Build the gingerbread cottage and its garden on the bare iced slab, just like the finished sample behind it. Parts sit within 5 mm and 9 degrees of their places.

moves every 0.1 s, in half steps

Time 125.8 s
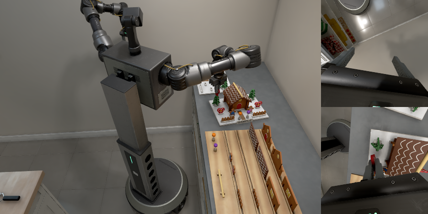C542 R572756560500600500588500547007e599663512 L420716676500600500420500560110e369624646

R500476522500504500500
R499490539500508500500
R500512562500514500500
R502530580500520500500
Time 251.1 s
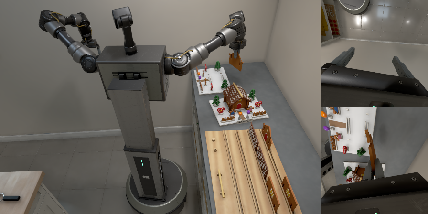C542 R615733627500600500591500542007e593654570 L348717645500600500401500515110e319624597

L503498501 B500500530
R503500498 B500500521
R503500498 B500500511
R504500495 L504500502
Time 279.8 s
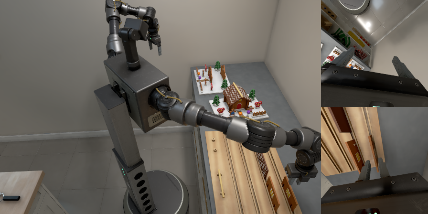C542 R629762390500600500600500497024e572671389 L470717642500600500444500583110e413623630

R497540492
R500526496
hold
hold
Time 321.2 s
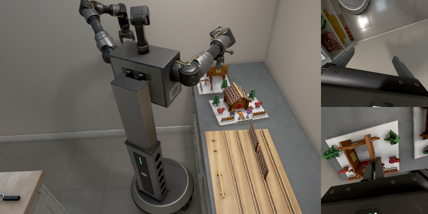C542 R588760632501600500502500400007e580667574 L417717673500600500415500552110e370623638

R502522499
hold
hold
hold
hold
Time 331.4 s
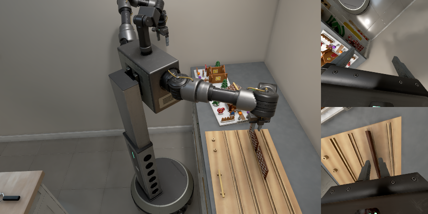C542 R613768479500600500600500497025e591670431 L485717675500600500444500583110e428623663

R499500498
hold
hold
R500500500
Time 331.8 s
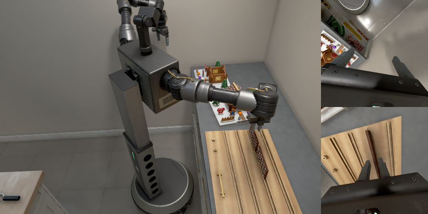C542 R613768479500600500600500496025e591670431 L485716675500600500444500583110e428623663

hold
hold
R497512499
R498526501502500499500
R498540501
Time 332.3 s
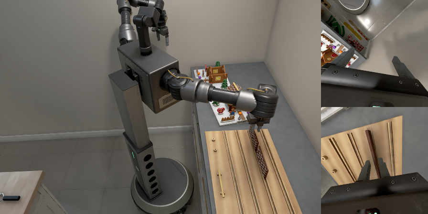C542 R613770479500600500600500496025e591671431 L485716675500600500444500583110e428623663

R498546501
R500542500
R500530500
R500516500
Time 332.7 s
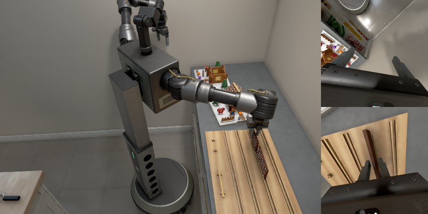C542 R613778479500600500600500496025e592675433 L485716675500600500444500583110e428623663

hold
hold
R500498500499500498493
hold
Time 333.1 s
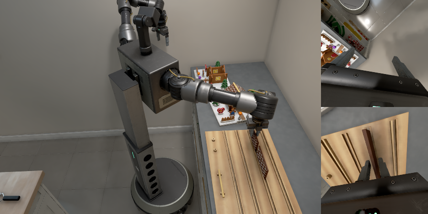C542 R613779479500600500600500497025e592675433 L485716675500600500444500583110e428623663

R500500500
R500500500500500500493
hold
R500500500500500500497
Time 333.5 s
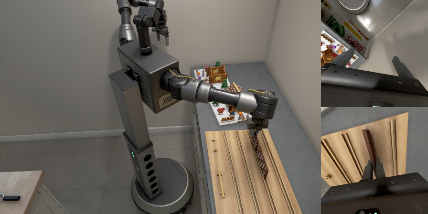C542 R613779479501600500600499497011e592675433 L485716675500600500444500583110e428623663

hold
R500500500500500500497
hold
hold
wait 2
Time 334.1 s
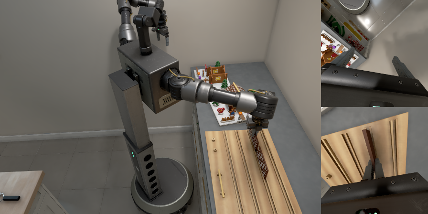C542 R613779479501600500600499497007e592675433 L485716675500600500444500583110e428623663

R500484500
R499464503500502500500
R500438514501504502500
R501424531504508502500
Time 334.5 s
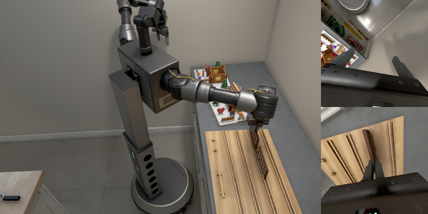C542 R613771480500600500600500495007e591672432 L485716675500600500444500583110e428623663

R503424560509520506500
R504430588515532512500e516466535
R506434605521542515500
R507436610524548515500
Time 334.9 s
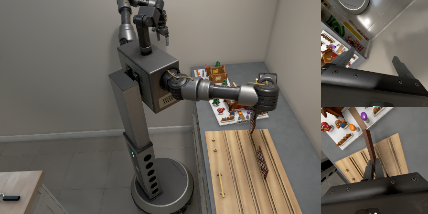C542 R614757498494599513596509472007e593666437 L485717675500600500444500583110e428623663

R507436610525552517500
R507434610526554519500
R508434607526554519500
R509434609525552517500
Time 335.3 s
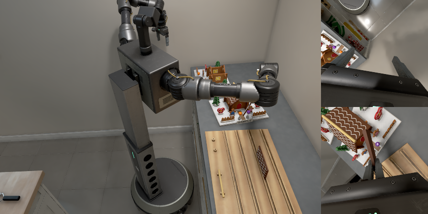C542 R615744519490594533577528443007e595665442 L485716675500600500444500583110e428623663

R510438603521544515500
R509442594519536511500
R506456572514524507500
R504470550508514505500
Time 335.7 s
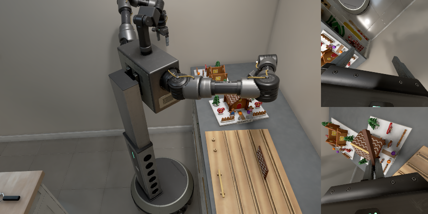C542 R617734537492589545561540431007e597664448 L485717675500600500444500583110e428623663

R501484523504508502500
hold
hold
R502500499
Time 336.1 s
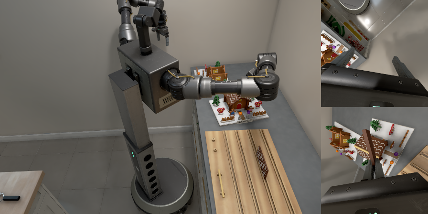C542 R617732539493588546559541430007e598663450 L485716675500600500444500583110e428623663

hold
hold
B500500504
B500500516
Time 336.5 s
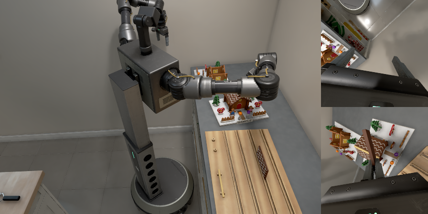C542 R617732540492588546559541431007e598663451 L484716675500600500444500583110e427623663

B500500534
R496498505500498500500 L494500502 B500500550
B500500561
B500500567
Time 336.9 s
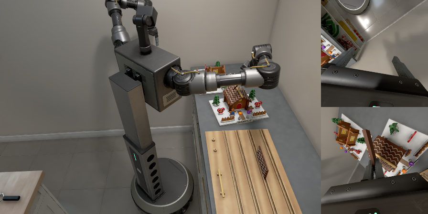C542 R612732565485588544570541441007e606664470 L459716678500600500432500573110e408623658

R497498502 B500500567
L499500498 B500500560
B500500549
R504500495 B500500534
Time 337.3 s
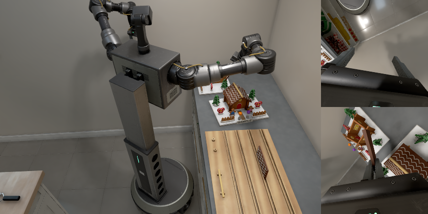C542 R602732590478589541578541454007e612663498 L432717676500600500421500561110e384623647

L503498498 B500500516
R504500495 L507498500
hold
hold
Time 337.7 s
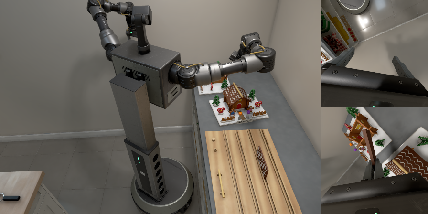C542 R601732592477588541579541455007e613663502 L431716676500600500420500560110e381623645

L499500498
hold
hold
hold
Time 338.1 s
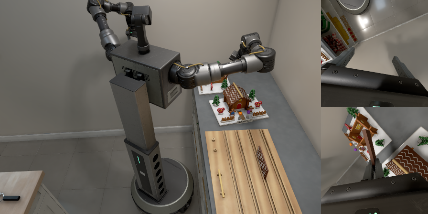C542 R601732592477588541579541455007e613663502 L430717676500600500420500560110e381623645

hold
R497502514501504502500
R491504534503510505500
R481506567507522510500
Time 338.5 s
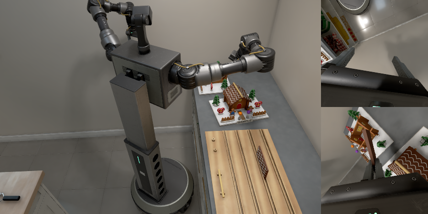C542 R600733596477587543576544452007e613664504 L431716675500600500420500560110e381623645

R475510590513532516500
R473512608516544521500
R471512614519554526500
R472510616520558527500
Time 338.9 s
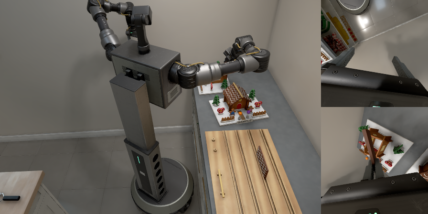C542 R595735617481579558550559437007e612672514 L431717676500600500420500560110e381623645

R475512612520560527500
R474514615522558526500
R474520615522556526500e474554570
R477532601517546522500
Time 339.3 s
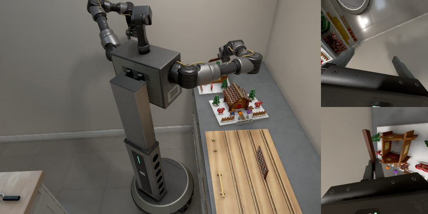C542 R590738637491569572517572433007e608682526 L431716676500600500420500560110e381623645

R482550579513534516500
R487566554507520507500
R494570530
R497562514
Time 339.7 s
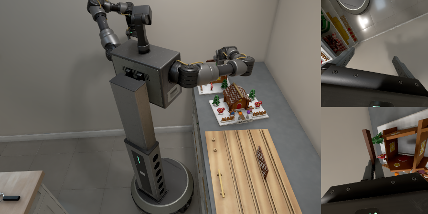C542 R587752650498565576501576435007e602693536 L431717676500600500420500560110e381623646

R499550503
R499526498
hold
hold
R500500500
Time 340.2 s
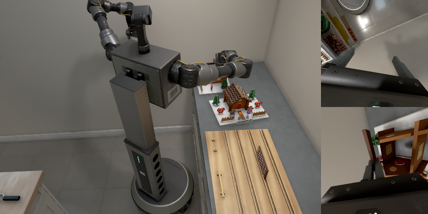C542 R587756650498564577501577436007e600697537 L431717676500600500420500560110e381623646

R500504500
R500508500
R500510500
R500508500
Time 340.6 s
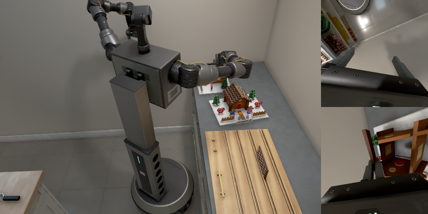C542 R587758650498564576501576436007e600698537 L431717676500600500420500560110e381623646

R500508500
R502508499
R501510497
R499510498
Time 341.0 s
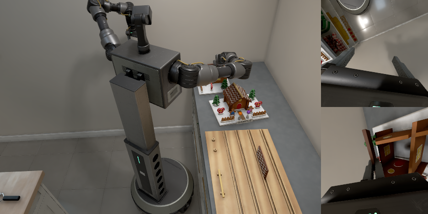C542 R587760650498564576501577436007e600699537 L431717676500600500420500560110e381623646

R500510500
R500510500501500502500
R500510500
R499510498
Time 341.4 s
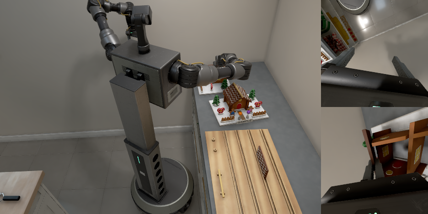C542 R587762650498564577501577436007e599700537 L431717676500600500420500560110e381623646

R500508500
R500508500
hold
R499504498
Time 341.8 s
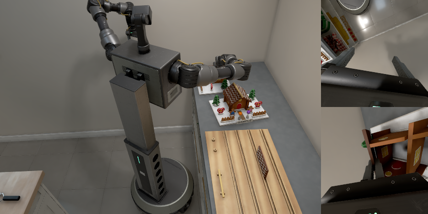C542 R587763650498564577501577436007e599701537 L431717676500600500420500560110e381623646

hold
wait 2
R501502497500500500513
hold
hold
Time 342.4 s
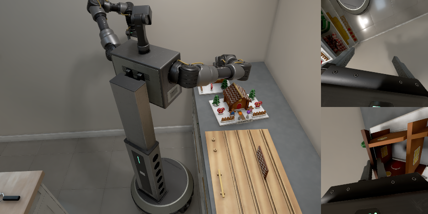C542 R587764650498564577501577436020e599701537 L431717676500600500420500560110e381623646

hold
R500492493
R500482481
R500466471e521476474
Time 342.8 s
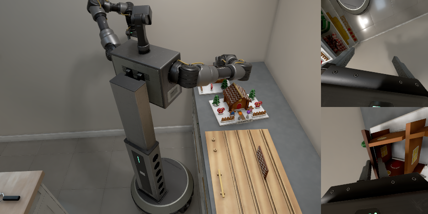C542 R587762648498564577501577436019e600701535 L431717676500600500420500560110e381623646

R502450466e525466469
R502444463500498500500e527462464
R502450458499496498500
R502462441497490495500
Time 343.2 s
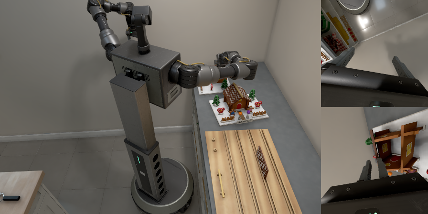C542 R588752641498564577502577436019e605694528 L431717676500600500420500560110e381623645

R502468415497484492500
R504472395496478491500
R505470382495472489500
R503470379493468485500
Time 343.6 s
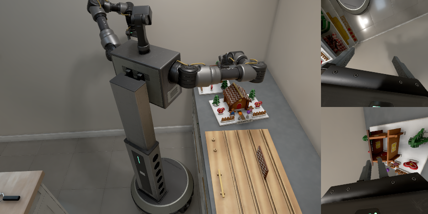C542 R588746622492566574516575435019e611688511 L431717676500600500420500560110e381623645

R503472379495464484500
R501472380494462483500
R503472379492462484500e503458398
R503470379492464484500e497456400
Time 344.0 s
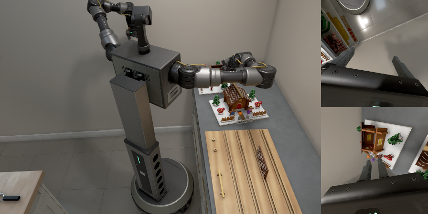C542 R589740598482571568540569439019e613680490 L431717676500600500420500560110e381623645

R504472378493466485500
R504472381494470487500
R504474385495474489500
R503478405497478492500
